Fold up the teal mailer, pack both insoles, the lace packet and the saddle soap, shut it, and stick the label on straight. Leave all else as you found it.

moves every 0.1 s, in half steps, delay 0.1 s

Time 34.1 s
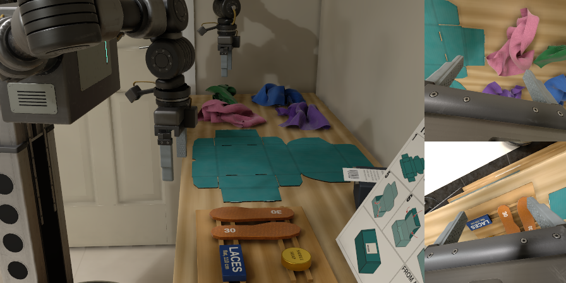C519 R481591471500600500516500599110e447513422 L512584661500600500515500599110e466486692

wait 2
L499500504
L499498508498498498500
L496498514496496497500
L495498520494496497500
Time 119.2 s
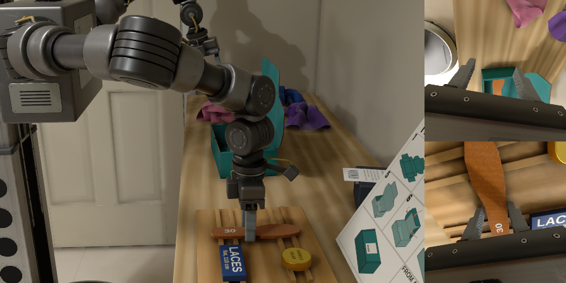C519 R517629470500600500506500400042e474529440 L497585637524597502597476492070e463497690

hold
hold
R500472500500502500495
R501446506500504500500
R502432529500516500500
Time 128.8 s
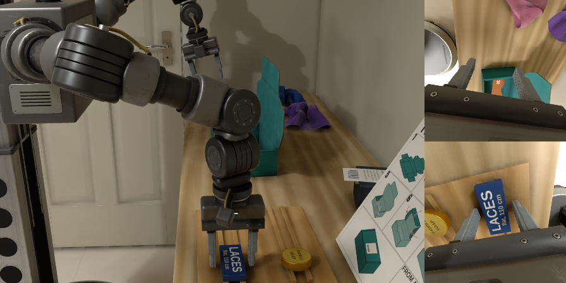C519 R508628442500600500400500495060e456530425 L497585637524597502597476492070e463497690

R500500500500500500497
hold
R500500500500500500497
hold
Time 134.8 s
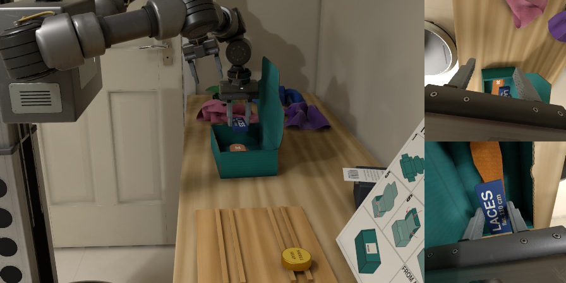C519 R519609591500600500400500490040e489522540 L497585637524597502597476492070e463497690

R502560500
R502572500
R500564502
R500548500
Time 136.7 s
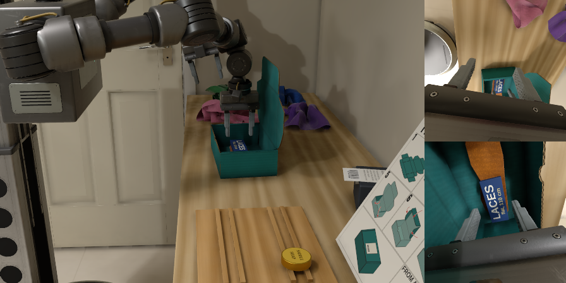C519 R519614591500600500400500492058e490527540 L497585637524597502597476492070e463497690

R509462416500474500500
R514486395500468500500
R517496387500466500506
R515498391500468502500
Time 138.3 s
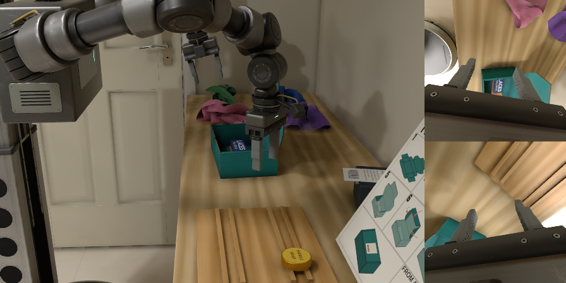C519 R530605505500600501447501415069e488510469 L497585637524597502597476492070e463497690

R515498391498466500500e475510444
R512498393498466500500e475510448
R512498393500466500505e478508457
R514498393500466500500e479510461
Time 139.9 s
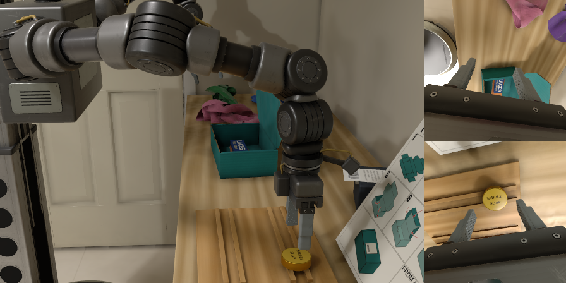C519 R538614444500600500510500400074e479525447 L497585637524597502597476492070e463497690

hold
R498516500
R498534500
R496548499e503536496
R498552498e503540496
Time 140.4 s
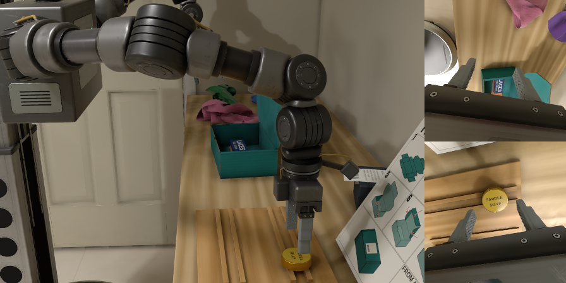C519 R538618444500600500510500400074e479527447 L497585637524597502597476492070e463497690

R498548498
R500536500
R500518502
hold
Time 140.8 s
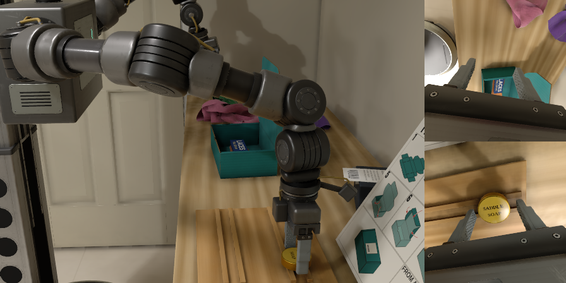C519 R538627443500600500510500400074e480534447 L497585637524597503597476492070e463497690

hold
hold
R500500500500500500474
hold
hold
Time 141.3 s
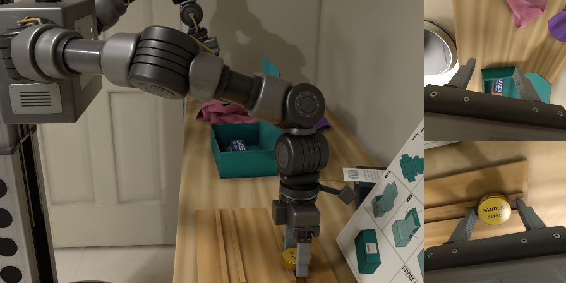C519 R537628443500600500510500400074e480535447 L497585637524597502597476492070e463497690

hold
hold
hold
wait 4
R500472500
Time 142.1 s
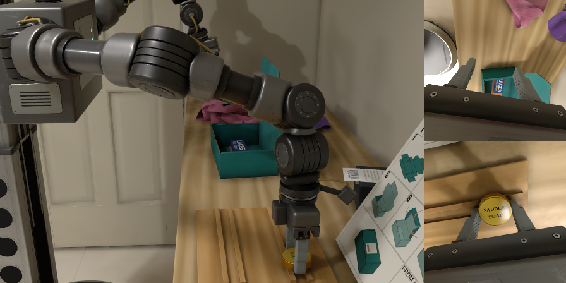C519 R537628443500600500510500400054e480535447 L497585637524597502597476492070e463497690

R499446504
R494434527500510500500
R488440557500522500500
R485458581500532500500
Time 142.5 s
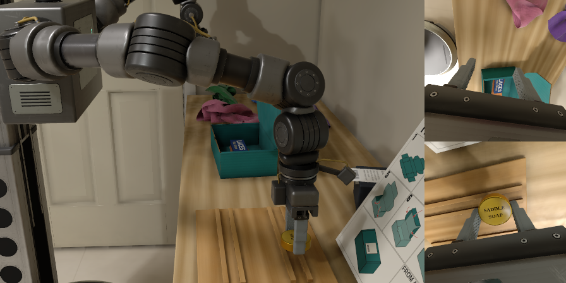C519 R537618447500600500505500400054e479529446 L497585637524597502597476492070e463497690

R483478597500540500500
R482488605500542500500e510486515
R480490606502542500500e513480522
R480488606502544500500e518478531
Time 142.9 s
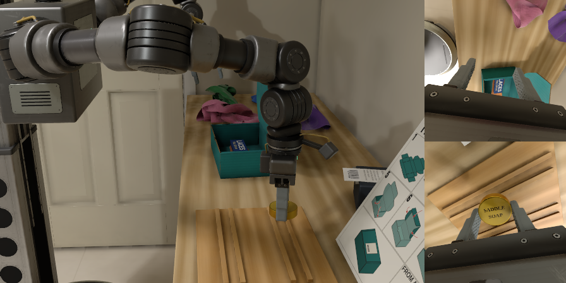C519 R533613467501600499477499403054e479525446 L497585637524597503597476492070e463497690

R480488604502544500500e521480537
R482486605502542500500e525486542
R480488604502542500500e526482548
R480488604500544502500e527482554
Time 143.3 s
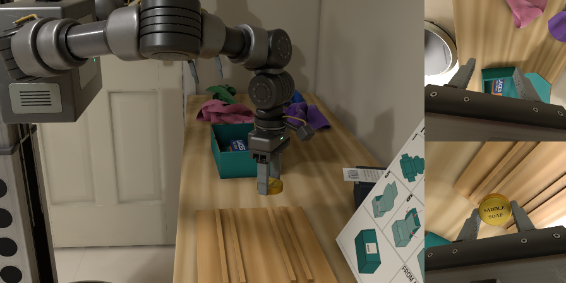C519 R529610490501600500448500415054e483521454 L497585637524597502597476492070e463497690

R480488604500544502500e527490556
R482488605500542500500e526482564
R482488605502542500500e525482570
R484490605502540500500e525492572
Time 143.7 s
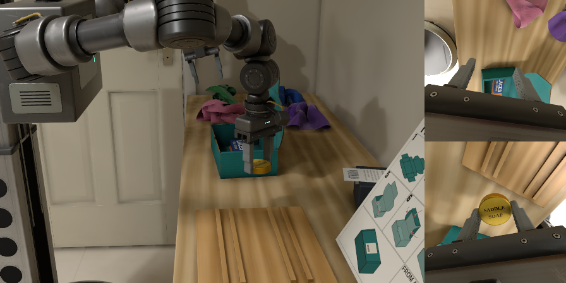C519 R526608509500600500427500432054e488518466 L497585637524597503597476492070e463497690

R486494605500538500500e524500574
R488498605500536500500e521490586
R492500606500534500500e518492591
R494502606500532500500e516504593
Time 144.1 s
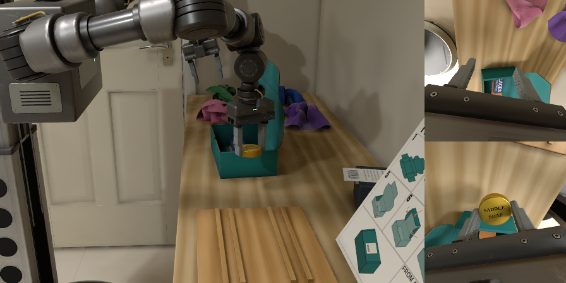C519 R522607534500600500409500458054e493516482 L497585637524597503597476492070e463497690

R496504606500530500500e512512590
R496506604502528500500e508516592
R496504602502528498500e504516593
R496504588500524498500e497504586
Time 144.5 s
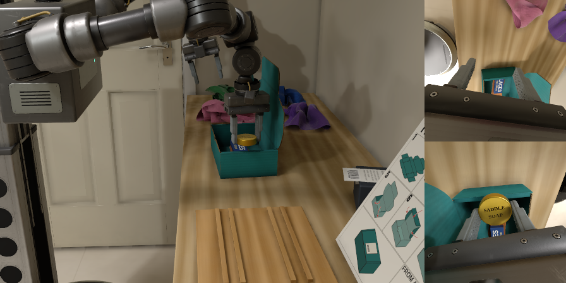C519 R522608557500600500402500479054e496518503 L497585637524597503597476492070e463497690

R497502568500518500500e492496572
R499500538500510500500e493494539
hold
hold
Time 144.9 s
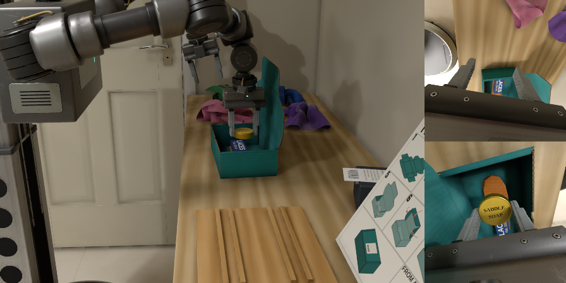C519 R521609569500600499401500490054e495518517 L497585638524597502597476492070e463497690

hold
hold
hold
R500526502
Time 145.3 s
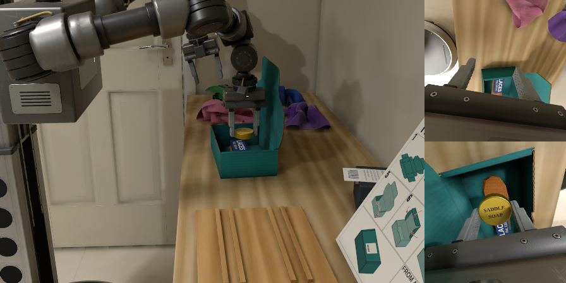C519 R521609569500600500401500490054e495518517 L497585637524597502597476492070e463497690

R499554504
R502570502
R502570502
R500558500
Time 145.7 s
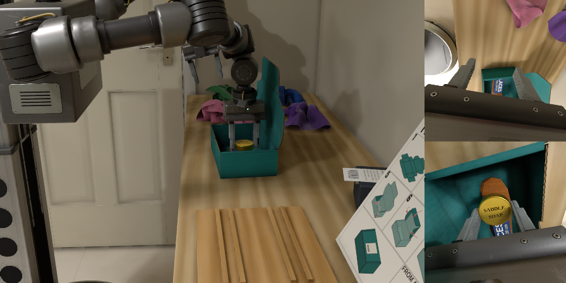C519 R521620569500600500401500490054e496524519 L497585637524597502597476492070e463497690

R498536500
R498516500
R498506500500500500519
R500500500
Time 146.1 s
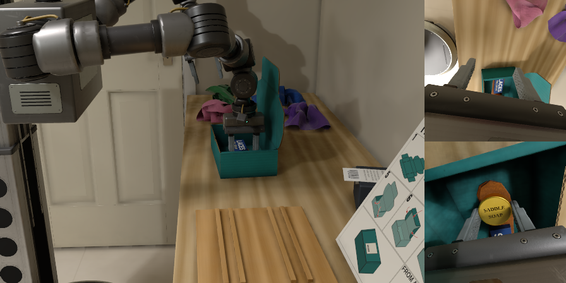C519 R521627569500600500401500490054e497531520 L497585637524597502597476492070e463497690

hold
hold
hold
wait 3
R500476500
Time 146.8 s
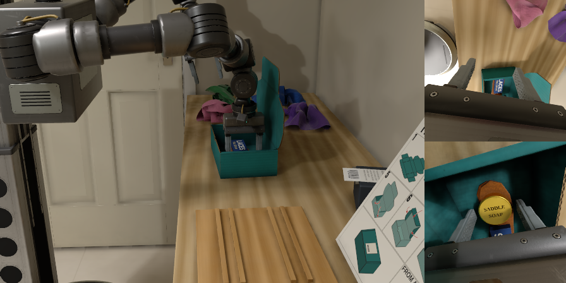C519 R521627569500600500401500490073e497531520 L497585637524597502597476492070e463497690

R500448500
R500422498e494440487
R499408496504500499493e492432481
R502404488510500499500
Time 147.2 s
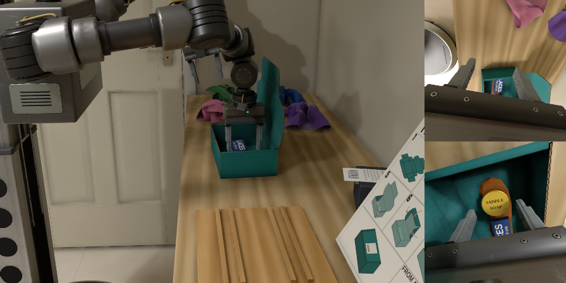C519 R521617569500600500401500490073e496524518 L497585637524597502597476492070e463497690

R503404478518500498486
R505408466527498498500
R505412460531498496495
R505426464529498496500
